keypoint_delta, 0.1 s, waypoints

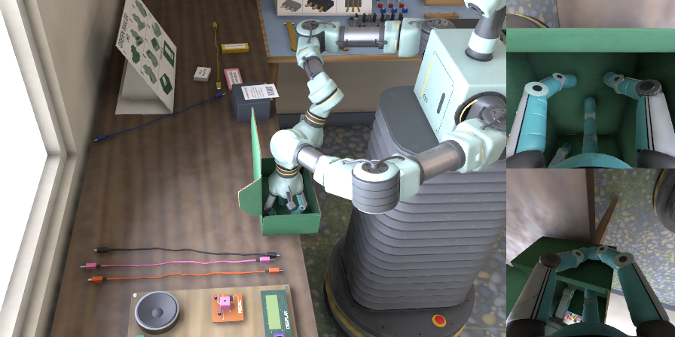R 154 1055 1125, -31 93 -20, 86 18 -47, 4, tips 0 -9 145, 6 -2 144, -12 8 146. L 118 1074 965, 1 100 0, -81 0 -59, 42, tips 0 29 146, 23 -18 147, -24 -15 147. Base. Camera 1892, 2 69 72, 100 -3 0

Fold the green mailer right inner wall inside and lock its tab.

R502499484485497534507508524t500520488i475492482m526484480 L503512498493499497501500502t500499500i503502502m498496502 B500500500
